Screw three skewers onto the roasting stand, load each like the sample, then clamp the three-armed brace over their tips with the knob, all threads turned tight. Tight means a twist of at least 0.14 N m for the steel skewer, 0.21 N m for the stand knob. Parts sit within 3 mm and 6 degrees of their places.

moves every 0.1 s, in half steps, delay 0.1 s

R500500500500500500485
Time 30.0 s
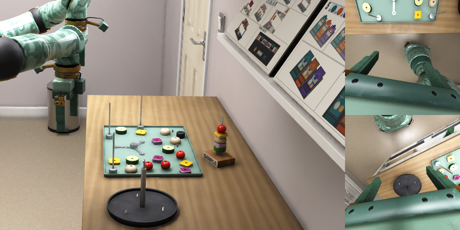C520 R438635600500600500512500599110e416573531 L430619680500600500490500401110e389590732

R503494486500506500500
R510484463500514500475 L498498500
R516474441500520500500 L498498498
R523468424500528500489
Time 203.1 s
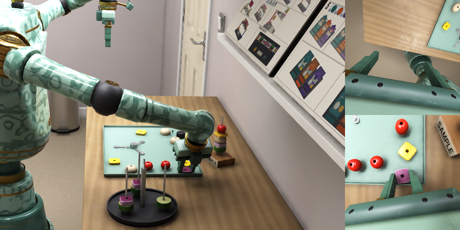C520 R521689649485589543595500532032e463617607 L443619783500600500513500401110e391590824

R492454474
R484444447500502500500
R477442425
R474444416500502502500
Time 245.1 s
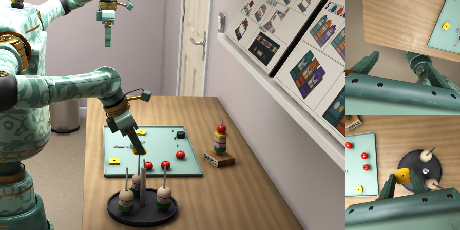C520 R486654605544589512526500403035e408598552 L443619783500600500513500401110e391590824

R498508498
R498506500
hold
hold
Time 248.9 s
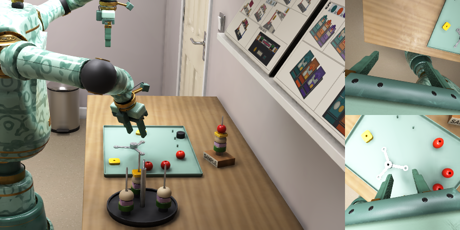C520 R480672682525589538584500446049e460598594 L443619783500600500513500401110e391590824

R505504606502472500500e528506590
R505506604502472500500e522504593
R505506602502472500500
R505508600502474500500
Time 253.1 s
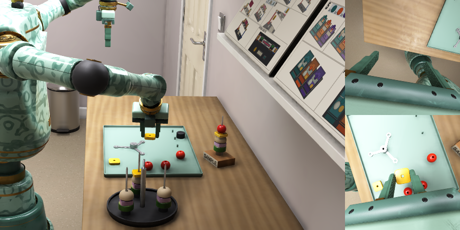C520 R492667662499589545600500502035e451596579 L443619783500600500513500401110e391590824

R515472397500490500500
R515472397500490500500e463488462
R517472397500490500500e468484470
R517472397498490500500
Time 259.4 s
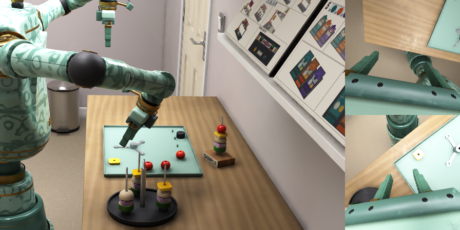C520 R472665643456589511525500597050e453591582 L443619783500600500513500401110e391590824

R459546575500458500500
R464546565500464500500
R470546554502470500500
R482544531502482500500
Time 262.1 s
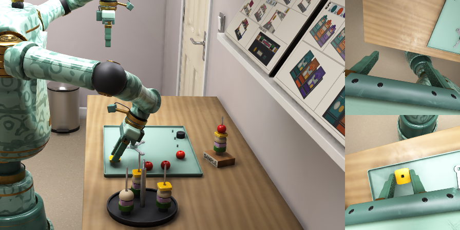C520 R463685658455589495489500599035e464601602 L443619783500600500513500401110e391590824

R513456417500542500500
R514456413498546502500
R514458411498548502500
R516458411500548500500
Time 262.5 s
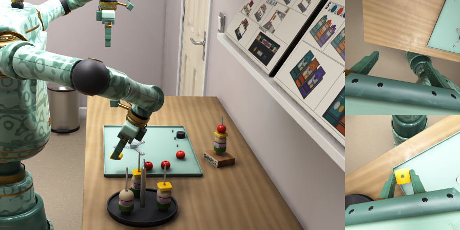C520 R466674639457589511525500597035e449595577 L443619783500600500513500401110e391590824

R516458411500546500500
R516458409500546502500
R518458409498546502500
R518458411498546500500
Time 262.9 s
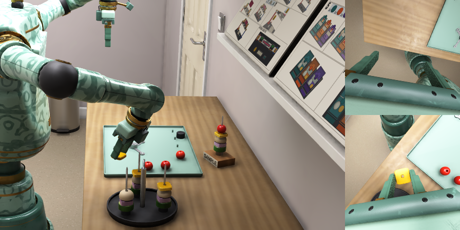C520 R470665619464589527558500581035e433593562 L443619783500600500513500401110e391590824

R518458409500548500500
R518458407500548500500
R520460408498546500500
R520460410498546502500
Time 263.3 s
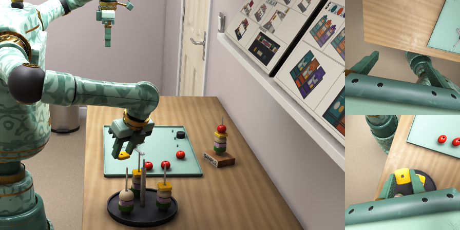C520 R474657601474589537581499558035e421594556 L443619783500600500513500401110e391590824

R519468419500542502500
R515476429500534500500
R511494451498524500500
R506508474498514500500
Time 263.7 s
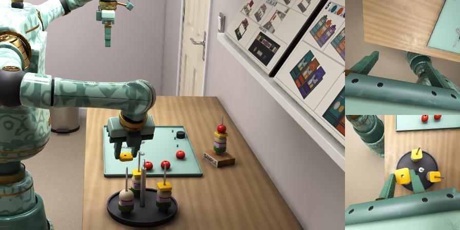C520 R478649583486589544595500530035e413596553 L443619783500600500513500401110e391590824

R503508490
hold
R500500500
hold
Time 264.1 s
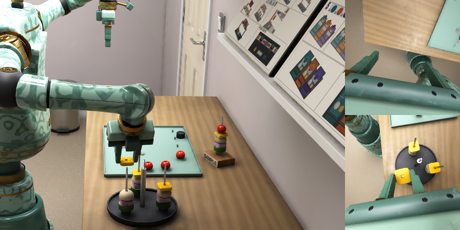C520 R478651580489589544597500524035e413596553 L443619783500600500513500401110e391590824

hold
R500504502
R500508502
R500510502502500500500
R502510502
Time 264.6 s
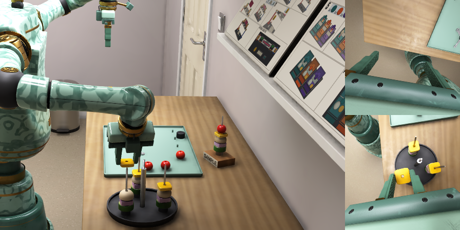C520 R479652580489589544597500524035e413596553 L443619783500600500513500401110e391590824

R502510502
R500510500
R498510500
R498510500
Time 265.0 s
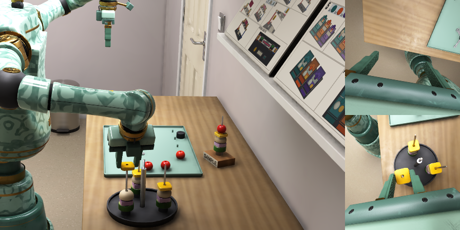C520 R479655580489589544597500524035e413596553 L443619783500600500513500401110e391590824

R500510500
R500506500
hold
hold
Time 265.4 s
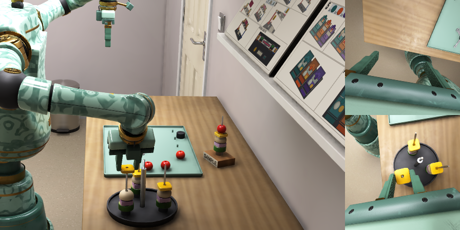C520 R479656580489589544597500524035e414597553 L443619783500600500513500401110e391590824

R500516500
R500536500
R500552500
R500558500
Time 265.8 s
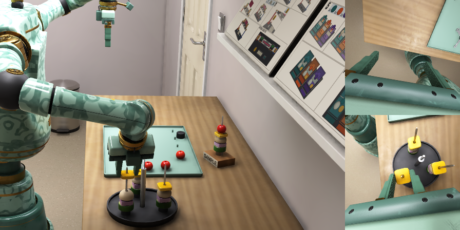C520 R479662580489589544597500524035e414597554 L443619783500600500513500401110e391590824

R500548500
R500534500
R500516500
R500504500500500498514
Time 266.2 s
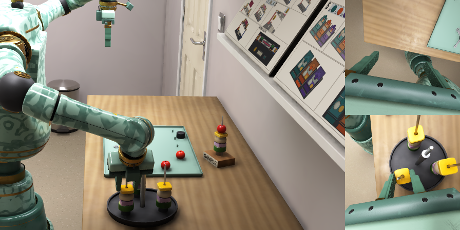C520 R479671580489589545597500524035e417599554 L443619783500600500513500401110e391590824

R500504498500500498512
R500500500
hold
hold
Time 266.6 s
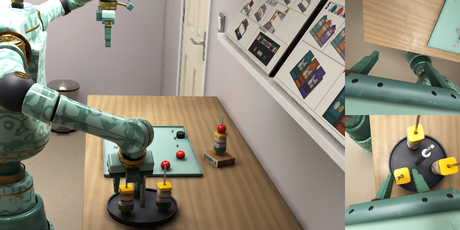C520 R479672580490589545597499524047e417599554 L443619783500600500513500401110e391590824

hold
hold
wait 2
R498474500
R498446502500500502500
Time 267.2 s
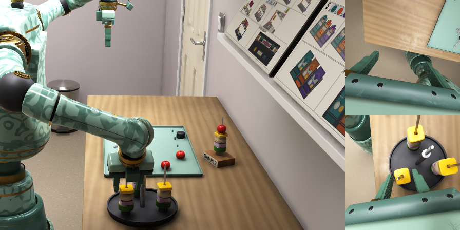C520 R479671580489589545597499524047e417599554 L443619783500600500513500401110e391590824

R501422510
R504412526
R508428556498502500500
R512454583498504502500
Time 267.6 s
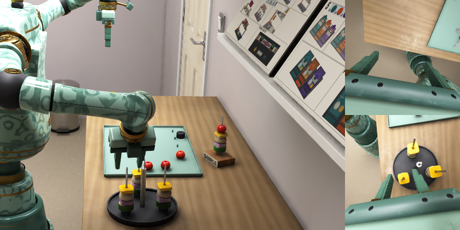C520 R480654584490589544597500524047e414597553 L443619783500600500513500401110e391590824

R515478599
R517496603502502500500
R517508601502504500500
R517518603502504500500e550490523
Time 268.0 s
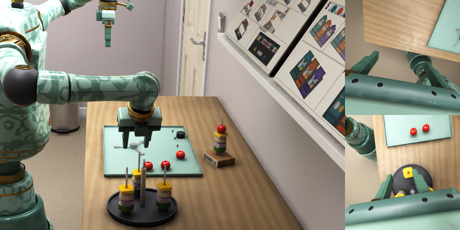C520 R483650606490589544598501521047e420595556 L443619783500600500513500401110e391590824

R517530599502504500500
R514540595500504498500
R514552591500504498500
R514558587502504500500
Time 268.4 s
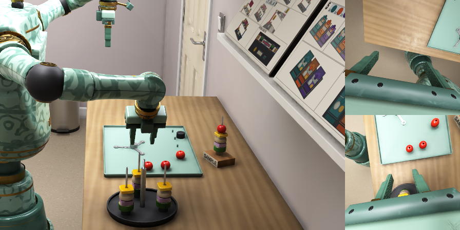C520 R487658628491590544598501519047e432594562 L443619783500600500513500401110e391590824

R514560583502504500500
R513560579502504498500
R511560571500504498500
R510558557500504498500
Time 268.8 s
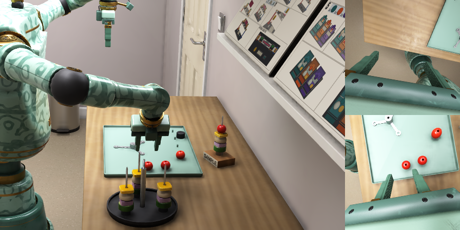C520 R489671646492589544599501516047e444599571 L443619783500600500513500401110e391590824

R506552536
R503542514e511514515
R500522502
R498506500
